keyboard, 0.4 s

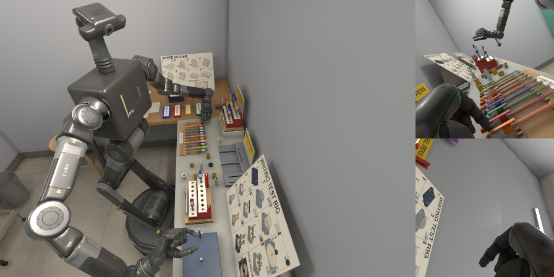R -72 693 287, 99 -16 -4, -3 -42 91, 9, tips 15 30 124, 16 64 125, 6 44 74, -10 41 66, -21 39 60. L -73 896 1145, -16 84 -53, -7 52 85, 9, tips 15 -30 124, 15 -64 126, 6 -44 74, -10 -40 66, -21 -39 60. Base. Camera 928, -3 67 74, 100 4 0

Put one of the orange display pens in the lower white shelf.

L> a1 f6 s4
